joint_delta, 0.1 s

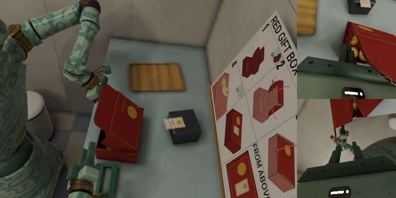R joints 89 65 -72 103 -38 71 21, 505 -159 182, -11 98 -15, -51 -18 -84, 36. L joints 129 31 -106 129 -150 98 74, 541 101 113, 66 1 -75, 2 -100 1, 3. Torso joints 166. Base. Camera 660 -527 919, 2 63 -77, 99 9 9

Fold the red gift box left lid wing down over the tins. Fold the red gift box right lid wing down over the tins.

R439454523464612496480500 L498498498497499499500503 B500500500
